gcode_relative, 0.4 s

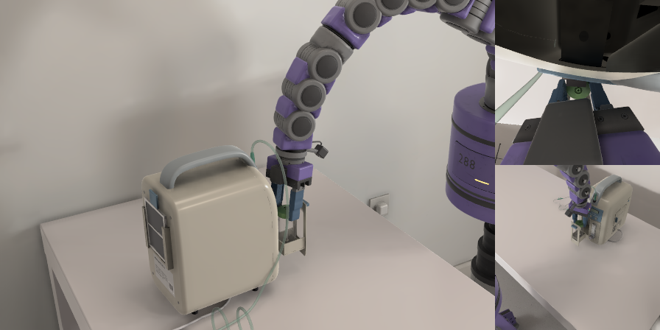R 632 -126 919, 14 2 -99, 23 -97 1, 44. Base. Camera 1419 1035 1708, -46 -77 -43, -85 53 -3

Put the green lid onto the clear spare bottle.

G91 G1 X-0.1 Y-3.6 Z-0.3 A0.2 B-0.1 C-33.1 S34.2
